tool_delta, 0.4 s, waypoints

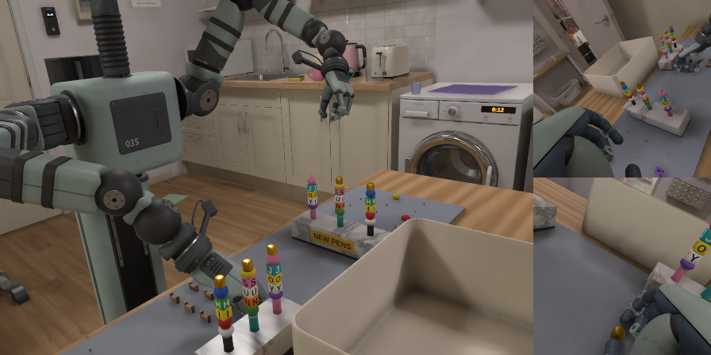R -54 403 564, 29 90 31, 74 0 -68, 12, tips 14 22 90, 15 57 92, 5 37 62, -8 34 56. L 128 191 936, -32 94 -13, -39 -1 92, 16, tips 14 -19 91, 14 -59 91, 5 -37 62, -9 -34 55. Base. Camera 410, -3 32 95, 100 8 0

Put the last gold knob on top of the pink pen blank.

R499500502500500500495t500505500i500495500m500500500r500500500 L500500500500500500501t500501500i500499500m500500499r500500500
